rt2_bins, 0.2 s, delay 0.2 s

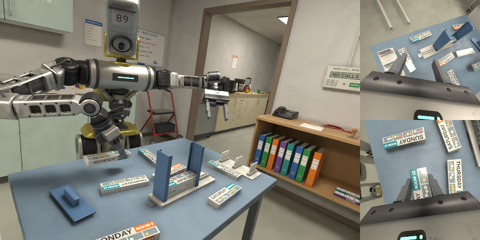R 333 -88 917, -4 50 -87, 100 10 1, 41. L 431 280 1066, 61 -33 -72, -47 -88 0, 66. Base. Camera 989 -334 1232, -77 59 -24, 57 81 13

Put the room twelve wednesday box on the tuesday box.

0 137 132 146 128 128 96 178 128 128 128 128 128 128 102 128 128 128
